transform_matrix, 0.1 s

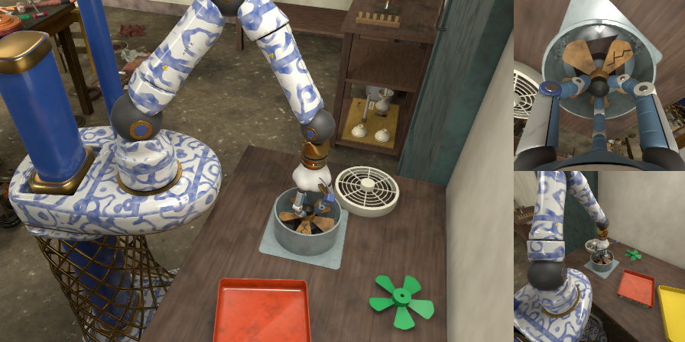R 459 1 94, 0 -1 -100, -100 8 0, 30, tips 0 -23 147, 18 11 147, -21 12 147. Base. Camera 404 -755 879, -8 74 -66, 99 10 0
matrix: -0.078 -0.997 0.003 0.459 -0.997 0.078 -0.006 0.001 0.006 -0.003 -1.000 0.094; gripper: 0.030; thumb: 0.000 -0.023 0.147; index: 0.018 0.011 0.147; middle: -0.021 0.012 0.147
base: 0.000 0.000 0.000

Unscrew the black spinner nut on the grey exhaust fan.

matrix: 0.154 -0.988 0.004 0.459 -0.988 -0.154 -0.006 0.002 0.006 -0.003 -1.000 0.093; gripper: 0.012; thumb: 0.000 -0.012 0.142; index: 0.007 0.004 0.140; middle: -0.006 0.004 0.140
